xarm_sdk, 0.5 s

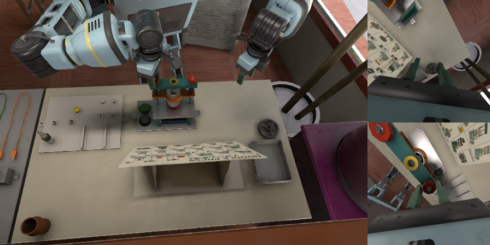R 422 -116 249, 0 0 -100, 79 -61 0, 34. L 509 184 253, 0 0 -100, -40 92 0, 44. Base. Camera 883 -199 866, -40 18 -90, 33 94 4
right.set_servo_cartesian([421.5, -115.7, 249.1, 179.9, 0.0, 52.3])
right.set_gripper_position(260)
left.set_servo_cartesian([508.7, 184.2, 253.1, 180.0, 0.0, -156.4])
left.set_gripper_position(338)
base.move(0.0, 0.0, 0.0)

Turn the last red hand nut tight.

right.set_servo_cartesian([421.8, -115.2, 249.0, 179.9, 0.0, -0.8])
right.set_gripper_position(0)
left.set_servo_cartesian([508.7, 184.1, 253.1, 179.9, 0.0, -156.4])
base.move(-0.1, 0.1, 0.0)
